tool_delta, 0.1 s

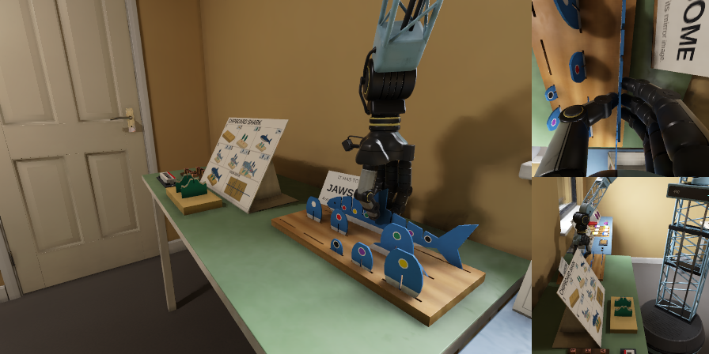R 249 225 556, 2 100 1, 85 -2 53, 0, tips 0 -13 175, 30 8 177, 0 8 178, -30 7 178. Camera 298, -1 25 97, 100 2 0

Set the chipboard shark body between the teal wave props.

R500499485495500500501t500519491i500491496m500488495r500489496
